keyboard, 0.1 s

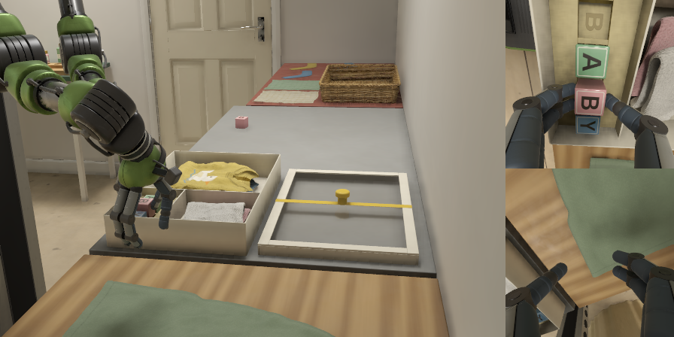R -192 420 925, 0 100 0, -54 0 -84, 61, tips 0 -39 145, 12 38 146, -12 39 146. L -258 488 1218, 0 100 0, 97 0 -22, 33, tips 0 25 145, 12 -25 147, -12 -24 146. Base. Camera 560, -1 32 95, 100 3 0

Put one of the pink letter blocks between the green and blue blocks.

L> f1 x15
